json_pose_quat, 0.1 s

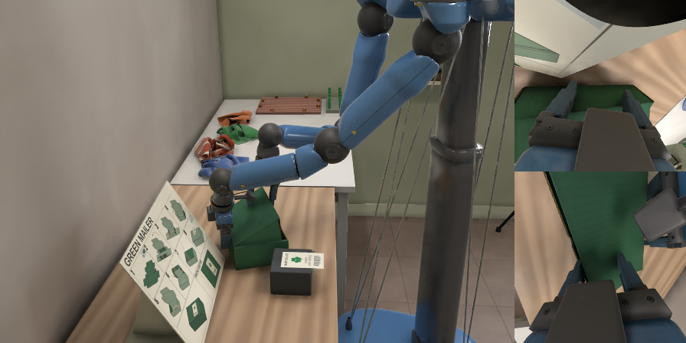R 496 -30 126, 17 1 -98, 98 7 17, 61. L 623 22 59, 3 -34 -94, 6 -94 34, 84. Base. Camera 680 1444 871, -11 -91 -39, -99 14 -4
{"right": {"position": [0.496, -0.030, 0.126], "rotation": [0.060, 0.679, 0.729, 0.064], "gripper": 0.061}, "left": {"position": [0.623, 0.022, 0.059], "rotation": [0.173, 0.984, 0.033, 0.008], "gripper": 0.084}, "base": [0.000, 0.000, 0.000]}

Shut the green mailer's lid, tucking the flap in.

{"right": {"position": [0.493, -0.030, 0.114], "rotation": [0.090, 0.676, 0.725, 0.095], "gripper": 0.060}, "left": {"position": [0.622, 0.021, 0.058], "rotation": [0.172, 0.984, 0.032, 0.006]}}
